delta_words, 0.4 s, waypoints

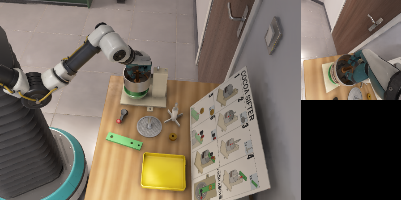R -19 789 737, 0 100 0, 76 0 66, 28, tips 15 25 124, 24 68 125, 7 68 125, -10 40 66, -21 39 60. Base. Camera 924, 3 79 61, 100 -4 0

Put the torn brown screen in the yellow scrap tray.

R right 0 close 10t500505500i500493500m500493500r500500500l500500500 B500500500
